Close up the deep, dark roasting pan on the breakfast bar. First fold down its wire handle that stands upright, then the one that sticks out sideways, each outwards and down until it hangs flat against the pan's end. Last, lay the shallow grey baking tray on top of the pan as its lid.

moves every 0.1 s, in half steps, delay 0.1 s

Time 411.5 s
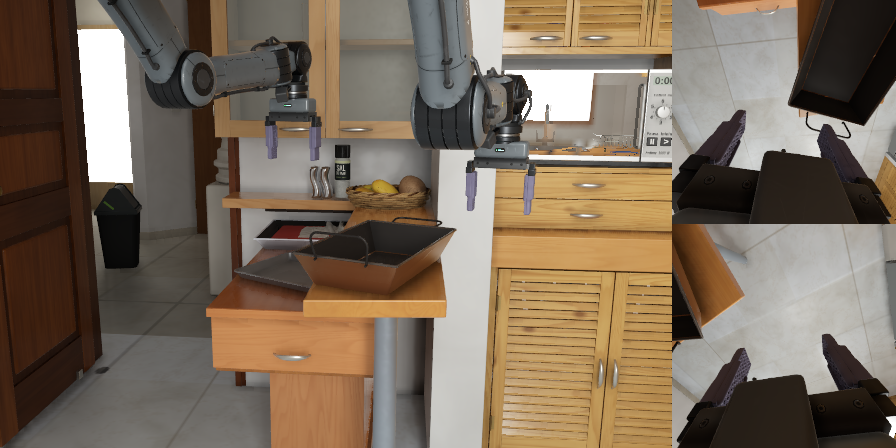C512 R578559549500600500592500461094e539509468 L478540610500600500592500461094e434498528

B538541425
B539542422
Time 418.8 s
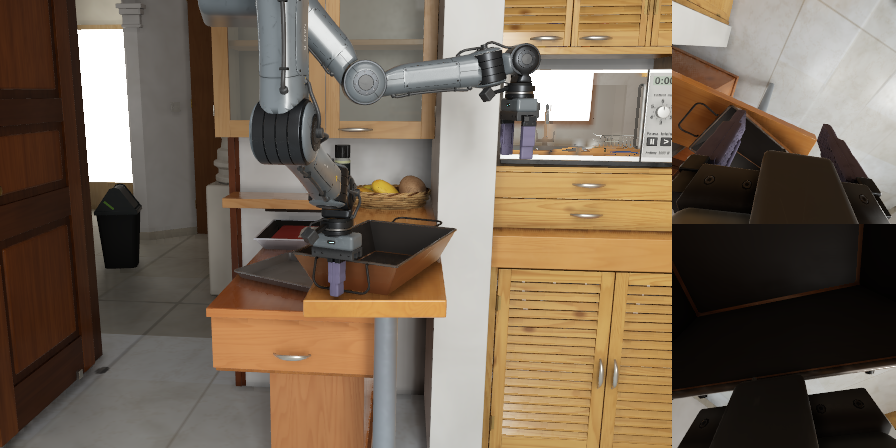C512 R499608574500600500589500455000e481517493 L604540625500600500517500402094e514498619

R495484487 L489510515500494500460
R487464473500498500540 L474520533500486500460
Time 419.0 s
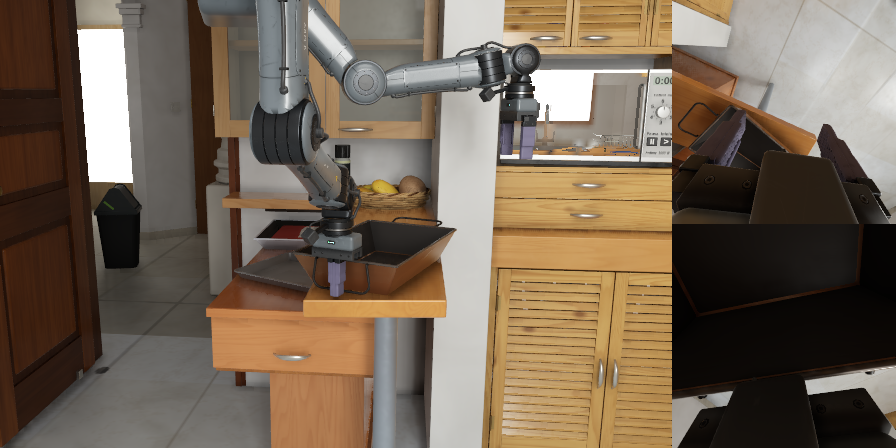C512 R499608574500600500589500455000e481518493 L604540625500600500517500402094e514498619

R483442468500498500540 L459532550500478500460
R486420475500500500540 L451540564500472500500
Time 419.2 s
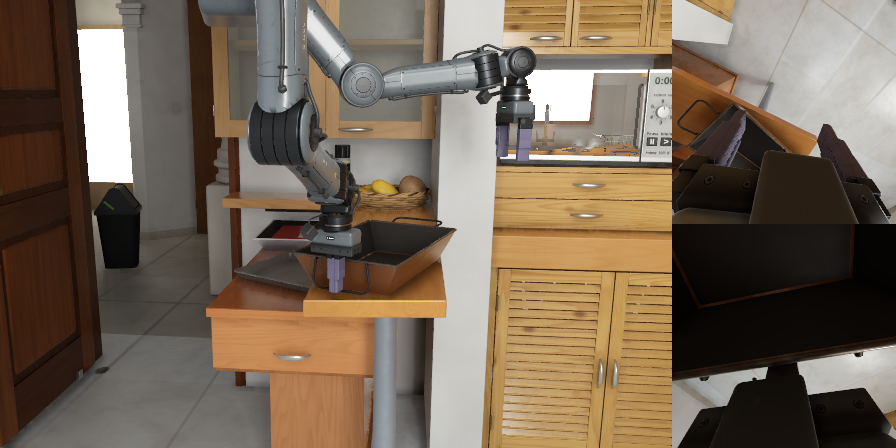C512 R498604571500600500589500455000e480517488 L601542628500600500522500403094e512500620

R492410486500500500540 L446544572500470500460
R495414491498500501540 L444544573500468500460
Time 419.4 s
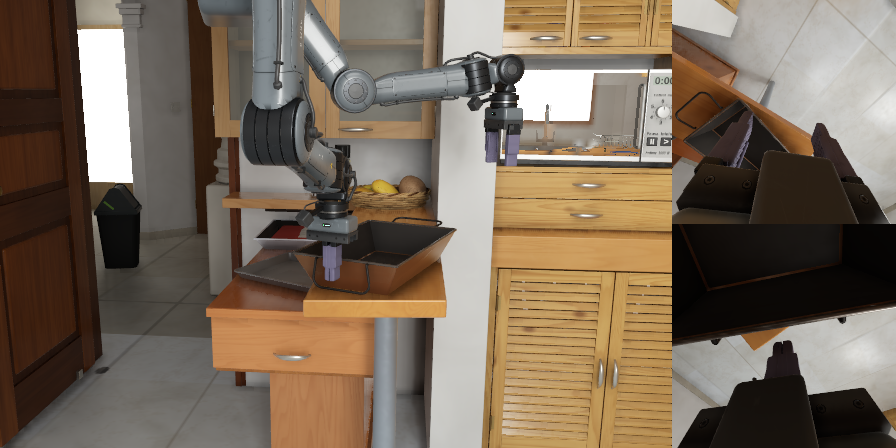C512 R497595568500600501589500455007e479517482 L596546635500600500532500405070e507503622

R496434495498500501540 L444544571500468500460
R499456496500500500540 L444546571500468500460
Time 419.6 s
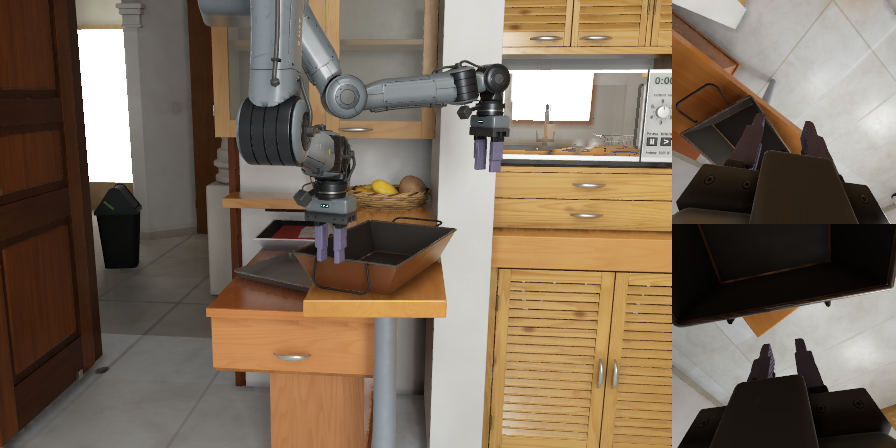C512 R496585567500600500589500455036e478516479 L590551643500600500544500410041e502506624

R499478498500500500540 L444546571500470500500
R502494499500500500529 L444546571501470502500
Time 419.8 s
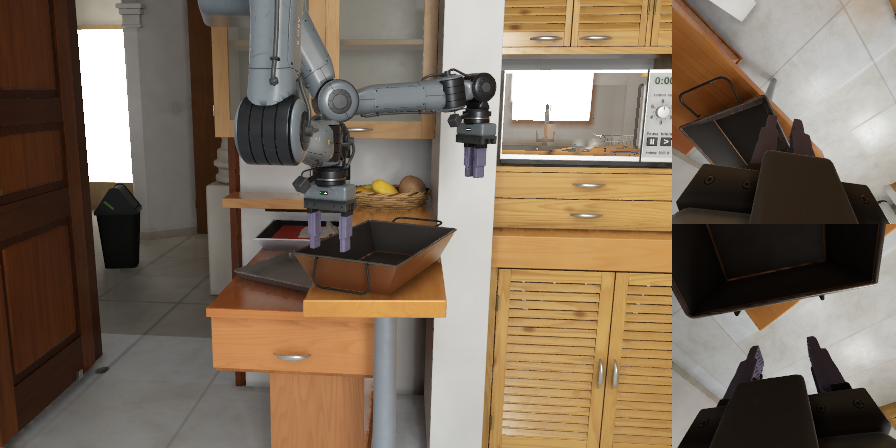C512 R496580567500600501589500455065e478516478 L583556651500600500554500416012e497508626

R500500500 L446544572501468502500
R500500500 L446544572500468500500
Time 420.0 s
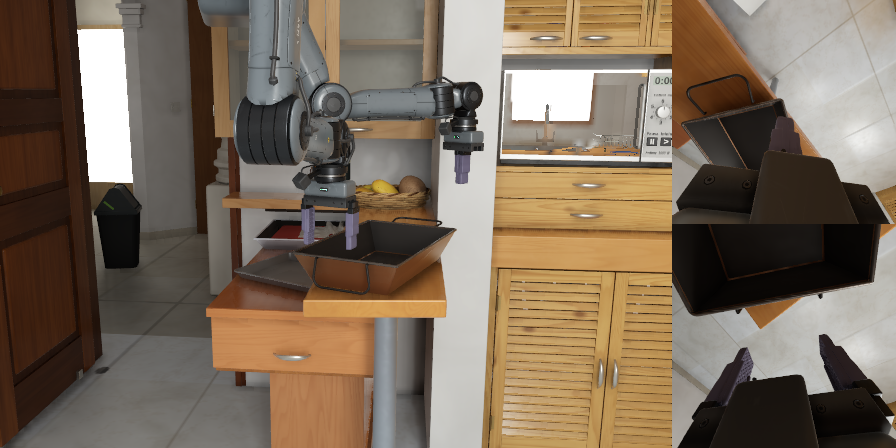C512 R496579567500600501589500455094e478516478 L577561659500600500564500423000e493510628

L444546571500470500500
L444544571502470499500
